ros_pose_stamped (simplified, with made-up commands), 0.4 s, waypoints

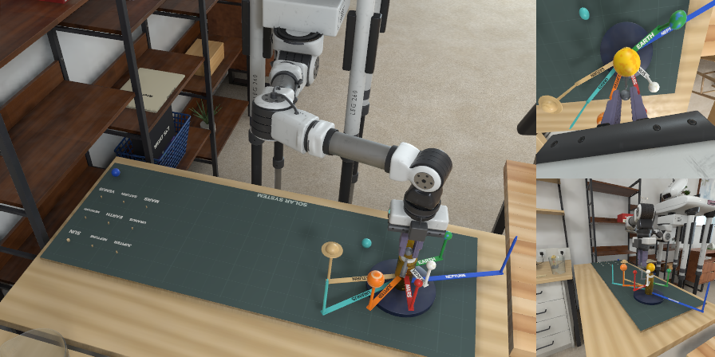R 717 370 198, 0 -1 -100, -12 99 -1, 17. Base. Camera 1542 305 1086, -72 -21 -66, -29 96 0
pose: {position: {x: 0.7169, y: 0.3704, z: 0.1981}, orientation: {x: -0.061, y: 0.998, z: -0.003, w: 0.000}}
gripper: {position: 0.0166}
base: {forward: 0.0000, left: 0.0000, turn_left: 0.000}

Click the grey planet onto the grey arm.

pose: {position: {x: 0.7165, y: 0.3715, z: 0.1868}, orientation: {x: -0.061, y: 0.998, z: -0.003, w: 0.000}}
gripper: {position: 0.0004}
base: {forward: 0.0000, left: 0.0001, turn_left: 0.000}
